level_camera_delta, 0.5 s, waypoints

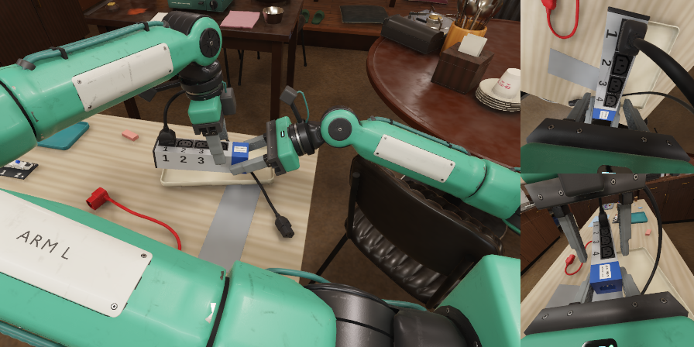R -48 443 480, -92 39 -1, -1 -1 100, 45. L -77 407 480, 13 99 0, -1 0 100, 62. Camera 552, 0 71 70, 100 0 0

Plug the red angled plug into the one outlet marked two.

R500499500500500501490 L483456443503511511490
